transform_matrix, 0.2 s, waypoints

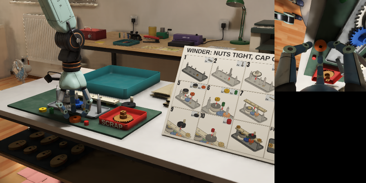R 403 -68 42, -1 0 -100, 98 -19 -1, 49, tips 0 -33 147, 28 16 147, -28 16 147. Base. Camera -369 -826 460, 80 52 -31, 54 -84 -1
matrix: 0.186 0.982 -0.007 0.403 0.983 -0.186 0.002 -0.068 0.001 -0.007 -1.000 0.042; gripper: 0.049; thumb: 0.000 -0.033 0.147; index: 0.028 0.016 0.147; middle: -0.028 0.016 0.147
base: 0.000 0.000 0.000

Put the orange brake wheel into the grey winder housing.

matrix: 0.178 0.984 -0.007 0.403 0.984 -0.178 0.002 -0.068 0.001 -0.007 -1.000 0.031; middle: -0.027 0.016 0.147
